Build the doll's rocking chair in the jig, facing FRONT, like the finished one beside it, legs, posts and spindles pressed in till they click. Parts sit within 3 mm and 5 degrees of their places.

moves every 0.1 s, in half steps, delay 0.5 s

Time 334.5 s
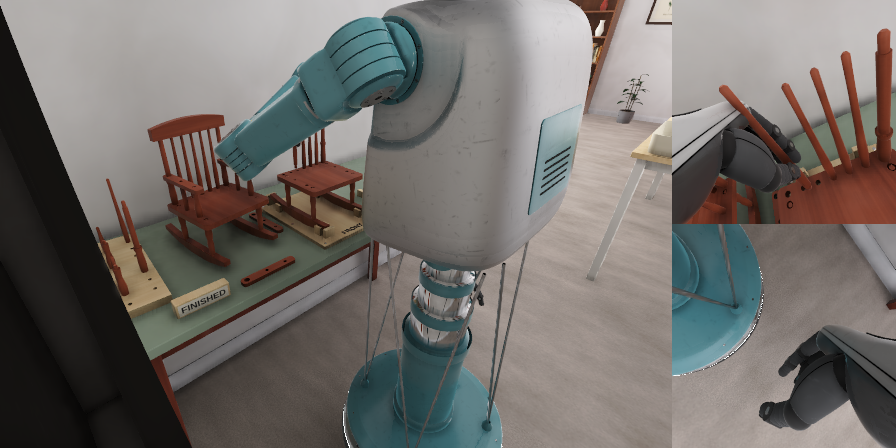C529 R613700476550575456444567549024t515519624i516574626m506543574e628581474 L470575510512597522580504440001t514462624i524449625m506444625e456554421

hold
L499504498
L499504498
L500506500
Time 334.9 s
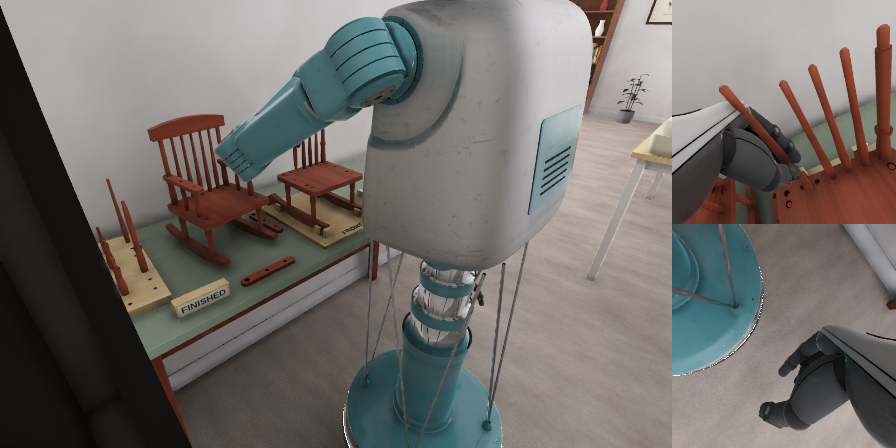C529 R613700476550575456444567549024t515519624i516574626m506543574e628581474 L470576511512597522580504440001t514462624i524449625m506444625e456554421

hold
L500504500
L500504500
L500506500
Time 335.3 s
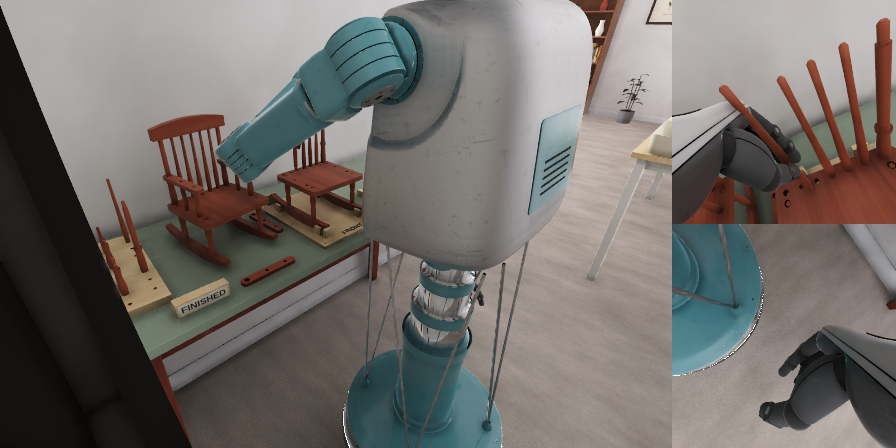C529 R613700476550575456444567549024t515519624i516574626m506543574e628581474 L470577510512597522580504440001t514462624i524449625m506444625e456555420

L500506500
hold
L500500500
hold
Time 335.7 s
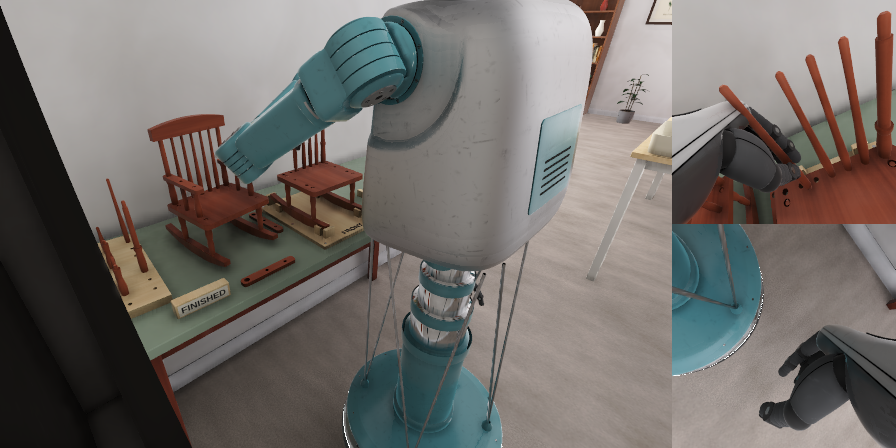C529 R613700476550575456444567549024t515519624i516574626m506543574e628581474 L470578510512597522580504440001t514462624i524449625m506444625e457555420

hold
hold
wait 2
L503490505506498506500
L505480511514498510500
